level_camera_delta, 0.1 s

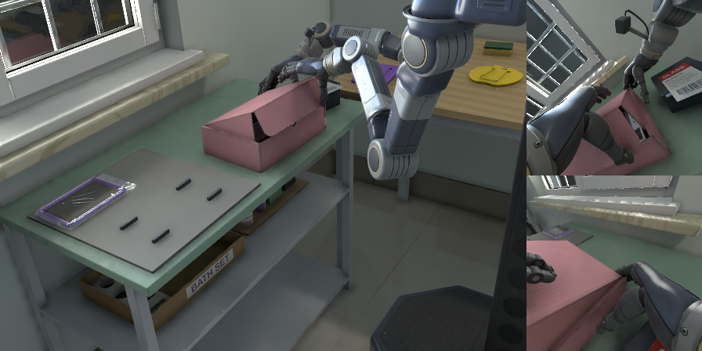R 3 677 1612, -16 76 -63, -97 0 24, 96, tips 15 -12 123, 21 108 123, 4 107 125, -13 107 121, -28 103 103. L 72 615 1497, -31 92 25, 71 39 -58, 96, tips 16 17 119, 21 -116 117, 4 -118 118, -12 -115 117, -28 -111 97. Base. Camera 747, -4 51 86, 100 7 0

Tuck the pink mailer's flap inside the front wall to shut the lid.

R500500500500500500499t500500500i501503498m500500500r500500500l500501499 L497509502489500488499t499498500i500499500m500500500r500500500l500500500 B500500500
